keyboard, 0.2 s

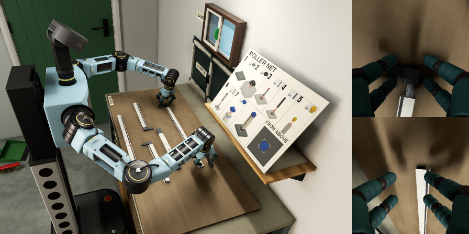R 180 867 855, 16 91 38, -93 26 -25, 36, tips 18 -26 131, 19 26 131, -19 27 131, -19 -26 131. L -20 895 1369, -17 94 29, 86 0 50, 33, tips 19 25 131, 19 -25 131, -19 -27 131, -19 27 131. Base. Camera 937, 3 60 80, 100 -6 0

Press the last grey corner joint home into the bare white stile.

L> r6
